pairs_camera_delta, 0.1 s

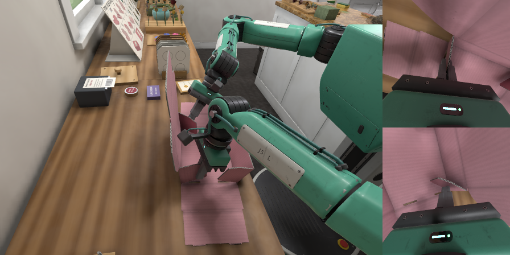R -1 -31 717, -52 82 25, -84 -42 -34, 0. L 23 127 573, -29 77 57, -25 -63 73, 2. Base. Camera 1310, 5 -74 -67

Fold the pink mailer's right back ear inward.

R: position x=-13 y=+19 z=-23 rotation rx=+5.0 ry=-0.3 rz=+0.3 | L: position x=+0 y=+7 z=+7 rotation rx=-0.2 ry=+1.5 rz=-1.2 grip=-2 | base forward=+0 left=+0 turn_left=+0.0
